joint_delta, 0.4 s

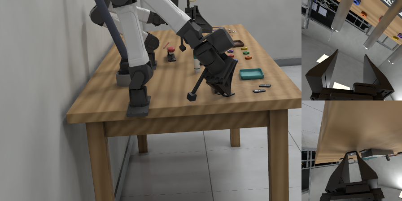R joints -11 -8 145 14 54 -45, 348 -278 14, 50 51 -71, -70 71 1, 25. L joints -13 -58 171 -17 74 17, 340 300 138, 99 -7 -10, 3 95 -31, 75. Camera 222 -1904 478, -7 96 -28, 99 5 -9

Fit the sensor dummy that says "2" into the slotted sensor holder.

R501500500499500503515
